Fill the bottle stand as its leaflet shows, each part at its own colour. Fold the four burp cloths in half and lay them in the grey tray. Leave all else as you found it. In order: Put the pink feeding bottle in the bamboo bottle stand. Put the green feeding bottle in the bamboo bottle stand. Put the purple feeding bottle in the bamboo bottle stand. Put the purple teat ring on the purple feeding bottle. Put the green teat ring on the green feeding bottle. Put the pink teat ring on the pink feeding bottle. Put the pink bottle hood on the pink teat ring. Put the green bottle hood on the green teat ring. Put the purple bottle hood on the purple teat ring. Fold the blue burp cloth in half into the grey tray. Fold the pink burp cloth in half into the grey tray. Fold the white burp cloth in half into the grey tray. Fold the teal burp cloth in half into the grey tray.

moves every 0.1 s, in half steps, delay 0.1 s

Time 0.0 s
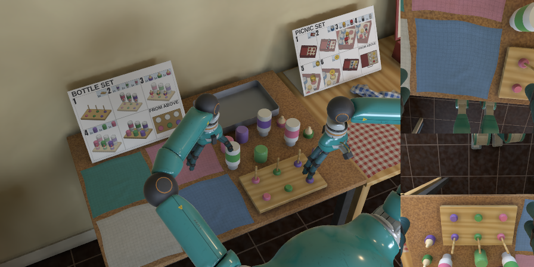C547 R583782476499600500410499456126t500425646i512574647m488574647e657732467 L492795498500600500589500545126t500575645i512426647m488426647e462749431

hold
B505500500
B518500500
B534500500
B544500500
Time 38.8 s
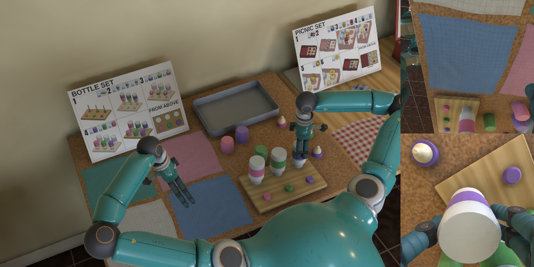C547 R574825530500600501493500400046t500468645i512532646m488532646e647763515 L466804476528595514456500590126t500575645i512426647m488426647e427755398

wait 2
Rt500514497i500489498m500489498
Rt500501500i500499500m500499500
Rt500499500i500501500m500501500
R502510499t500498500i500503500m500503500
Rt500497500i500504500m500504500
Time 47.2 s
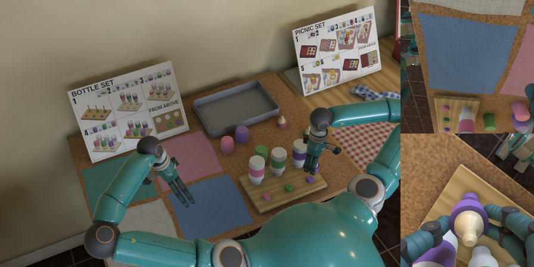C547 R582826511500600500452500412032t500475645i512526646m488523646e657762507 L466805476528595513456500590126t500575645i512426647m488426647e427755398

R500500500
hold
R500504500
R500520500
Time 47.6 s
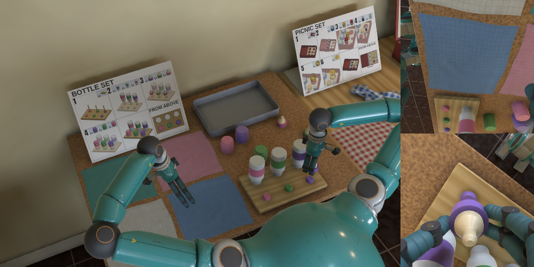C547 R582826511500600500452500412032t500475645i512526646m488523646e656762508 L467805476528595514456500590126t500575645i512426647m488426647e427755398

R500538500
R500548500
R500550500
R500546500
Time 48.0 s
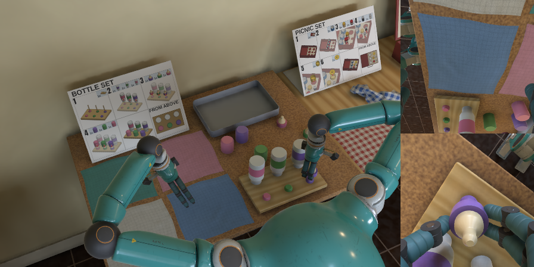C547 R582834511500600500452500412032t500475645i512526646m488523646e656764509 L466805476528595514456500590126t500575645i512426647m488426647e427755398

R500538500
R500530500
R500526500
R500518500
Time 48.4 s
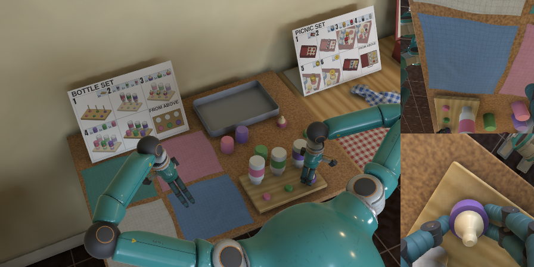C547 R582842511500600500452500412032t500475645i512526646m488523646e655767511 L466804476528595514456500590126t500575645i512426647m488426647e427755398

R500512500
hold
hold
hold
R503504501t500510497i500492498m500493498
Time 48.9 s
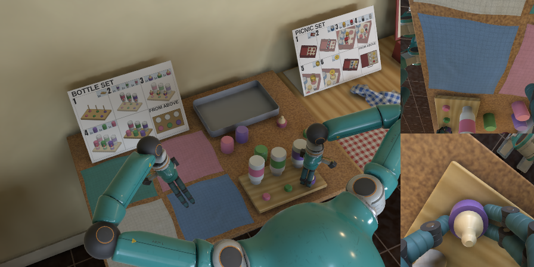C547 R582844511500600500452500412032t500475645i512525646m488523646e654768511 L466805476528595514456500590126t500575645i512426647m488426647e427755398

R503502501t500499500i500499500m500499500
Rt500499500i500501500m500501500
Rt500498500i500503500m500503500
Rt500497500i500504500m500504500
Rt500492500i500509500m500510500
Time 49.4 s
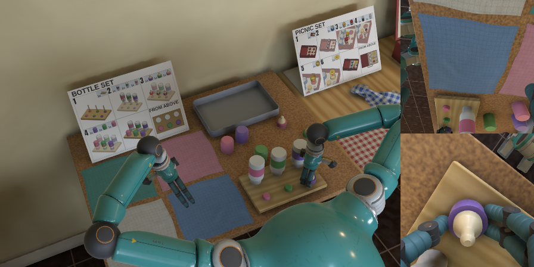C547 R582844511500600500452500412037t500472645i512527646m488525646e654768511 L466805476528595514456500590126t500575645i512426647m488426647e427755398

Rt500489500i500513501m500514501
Rt500489500i500513501m500515501
Rt500495500i500512501m500513501
Rt500499500m500510500
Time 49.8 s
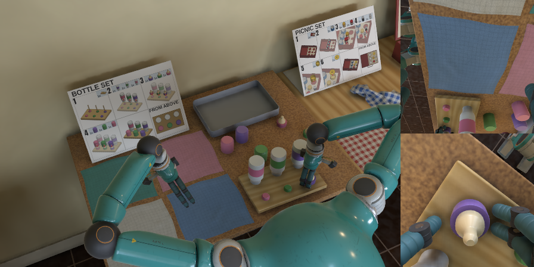C547 R582844511500600500452500412058t500461645i512537646m488536646e654768511 L467804476528595514456500590126t500575645i512426647m488426647e427755398

Rt500501500i500507500m500508500
Rm500505500
Ri500503501m500502501
Rm500499501
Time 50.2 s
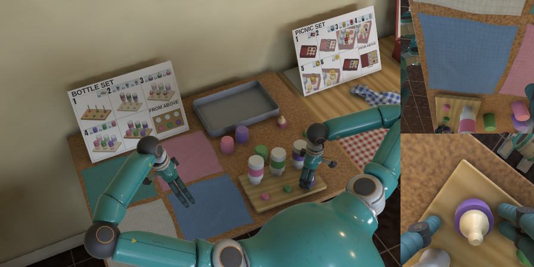C547 R582844511500600500452500412064t500461645i512542646m488543646e655768511 L466805476528595514456500590126t500575645i512426647m488426647e427755398

Ri500500501m500498501
R500502500m500496501
Ri500499501m500495501
Ri500498500m500495500
Ri500498500m500494500
Ri500498500m500494500
R503488501i500498500m500494500
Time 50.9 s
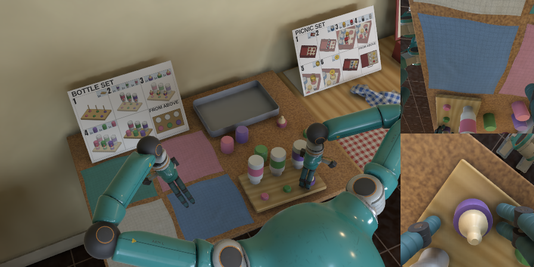C547 R582843511500600500452499412062t500461645i512540647m488540647e654768511 L466805476528595514456500590126t500575645i512426647m488426647e427755398

R503468501i500498500m500494500
R500444500i500498500m500498500e505476488
R500428500m500501500
R504418503
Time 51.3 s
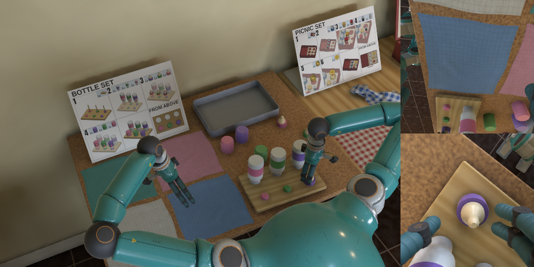C547 R582835511500600500452500412058t500461645i512538647m488535647e655765510 L467805476528595514456500590126t500575645i512426647m488426647e427755398

R509416504
R520418512
R531424520
R532440535
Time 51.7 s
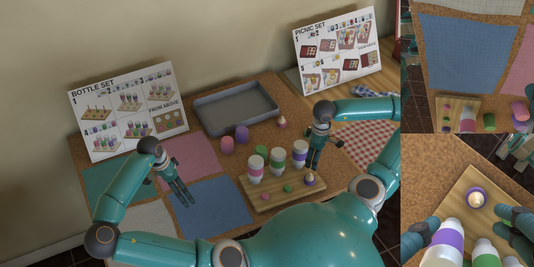C547 R585816513500600500452500412059t500461645i512538647m488536647e659761505 L466804476528595514456500590126t500575645i512426647m488426647e427755398

R525460552
R513480570
R506496582
R504504590
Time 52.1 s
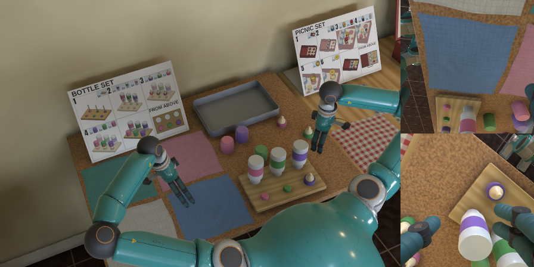C547 R590809526500600500452500412059t500461645i512538647m488536647e661760503 L467804476528595514456500590126t500575645i512426647m488426647e427755398

R504506590e475498522
R503504589
R501504589
R501506589500500500500
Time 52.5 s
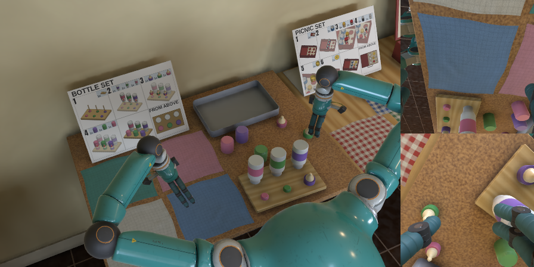C547 R591810545500600500452500412059t500461645i512538647m488536647e656761508 L466804476528595514456500590126t500575645i512426647m488426647e427755398

R501506589
R501518580
R498534571
R495552556
